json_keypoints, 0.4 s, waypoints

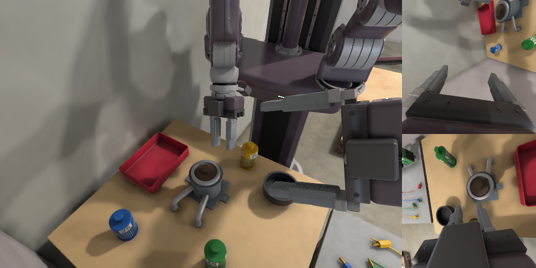R 378 -12 155, 45 25 -86, 0 -96 -28, 34. L 548 157 398, 8 -91 -42, 47 40 -78, 94. Base. Camera 758 195 625, -57 -42 -71, -54 84 -5
{"right": {"points": [324.7, -41.3, 258.6, 378.4, 14.5, 162.9, 378.3, -37.8, 147.9]}, "left": {"points": [538.3, 265.9, 447.9, 575.2, 180.2, 353.3, 521.4, 134.3, 442.7]}, "base": [0.0, 0.0, 0.000]}

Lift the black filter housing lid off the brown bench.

{"right": {"points": [332.4, 56.7, 267.9, 358.3, 97.2, 154.7, 340.5, 46.6, 145.6]}, "left": {"points": [538.4, 266.3, 447.8, 575.3, 180.5, 353.3, 521.5, 134.7, 442.7]}, "base": [-0.2, 0.0, 0.000]}
